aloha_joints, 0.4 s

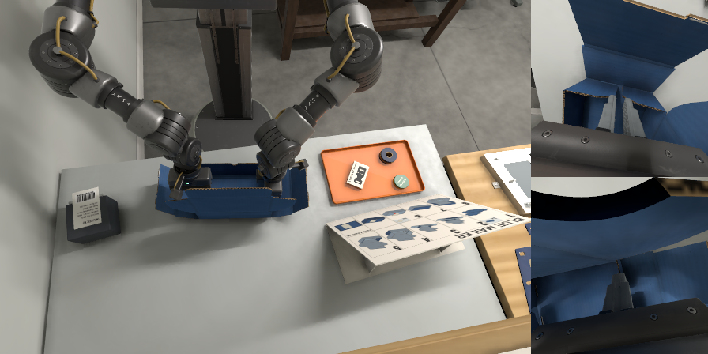R joints 81 6 -108 73 -60 -22 -25, 625 -66 85, 36 1 -93, 2 -100 0, 0. L joints 85 13 -113 71 -65 3 60, 584 159 80, 0 0 -100, 100 1 0, 13. Torso joints 820. Base. Camera 862 101 910, -35 5 -94, 2 100 4
[1.483, 0.235, -1.975, 1.238, -1.138, 0.053, 1.044, 0.12, 1.418, 0.109, -1.887, 1.277, -1.050, -0.385, -0.444, 0.00, 0.820, 0.000, 0.000, 0.000]

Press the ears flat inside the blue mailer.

[1.463, 0.231, -1.987, 1.203, -1.121, 0.059, 1.014, 0.13, 1.407, 0.103, -1.896, 1.248, -1.039, -0.378, -0.461, 0.00, 0.819, 0.000, 0.000, 0.000]
